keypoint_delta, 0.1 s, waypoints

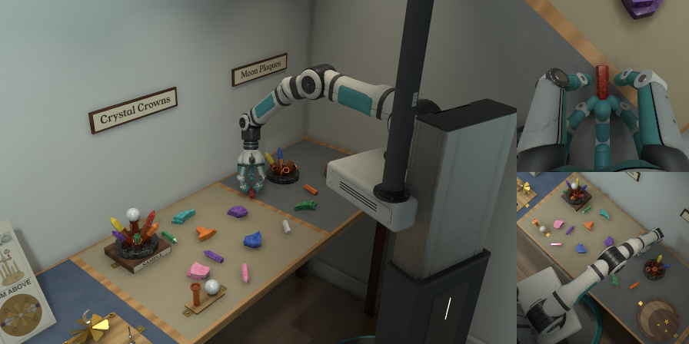R -20 955 1674, 2 94 -34, -62 28 73, 33, tips 0 -41 147, 38 -12 147, 9 9 145, 12 -17 103, -12 -6 145. Camera 1776, 0 47 88, 100 -1 0

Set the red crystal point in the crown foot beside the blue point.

R529445502473520545491500527t500500501i500500500m491491494r500500501l511506493
